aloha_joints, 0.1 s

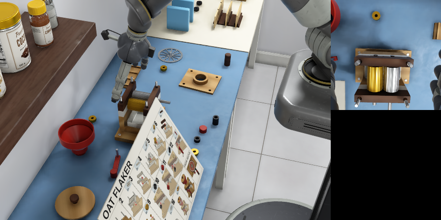R joints -37 37 -36 109 29 35 53, 641 77 199, 25 1 -97, 9 -100 2, 152, tips 0 -93 176, 30 90 178, 0 90 178, -30 91 178. Torso joints 908. Base. Camera 89 1090 1098, 28 -68 -67, -93 -38 -1
[-0.648, 0.639, -0.625, 1.900, 0.510, 0.619, 0.933, 1.00, 0.000, -0.093, 0.176, 0.030, 0.090, 0.178, 0.000, 0.090, 0.178, -0.030, 0.091, 0.178, 0.908, 0.000, 0.000, 0.000]

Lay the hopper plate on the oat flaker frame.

[-0.619, 0.624, -0.617, 1.917, 0.516, 0.622, 0.907, 0.93, 0.000, -0.081, 0.176, 0.030, 0.078, 0.178, 0.000, 0.078, 0.178, -0.030, 0.079, 0.178, 0.908, 0.000, 0.000, 0.000]
